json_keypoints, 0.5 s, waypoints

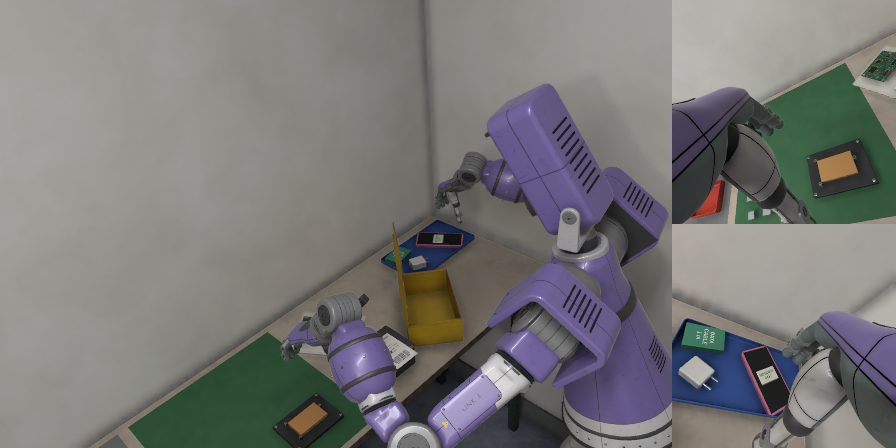R 541 -452 204, 0 0 -100, 87 -50 -1, 89, tips 15 -6 124, 21 99 126, 4 98 126, -12 99 122. L 492 310 281, 0 0 -100, -100 0 0, 96, tips 15 12 123, 21 -106 124, 4 -106 125, -13 -107 122. Base. Camera -221 1036 1291, 53 -65 -55, -82 -56 -13
{"right": {"points": [541.2, -452.4, 323.9, 493.5, -424.6, 204.2, 588.0, -479.1, 203.6], "thumb": [15.1, -5.6, 124.3], "index": [21.1, 98.6, 125.7], "middle": [4.2, 98.5, 125.7], "ring": [-12.4, 99.5, 121.9]}, "left": {"points": [492.3, 310.0, 401.4, 434.3, 310.1, 281.4, 550.3, 310.1, 281.4], "thumb": [15.0, 12.0, 123.1], "index": [21.1, -105.7, 124.2], "middle": [4.0, -106.2, 125.3], "ring": [-12.6, -106.9, 121.5]}, "base": [0.0, 0.0, 0.000]}

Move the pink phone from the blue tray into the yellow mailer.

{"right": {"points": [580.3, -531.4, 361.1, 556.6, -482.5, 241.1, 603.4, -580.8, 241.2], "thumb": [15.2, -5.5, 124.3], "index": [21.1, 98.5, 125.7], "middle": [4.3, 98.7, 125.7], "ring": [-12.3, 98.7, 121.9]}, "left": {"points": [492.4, 310.2, 401.3, 434.4, 310.2, 281.3, 550.4, 310.2, 281.3]}}
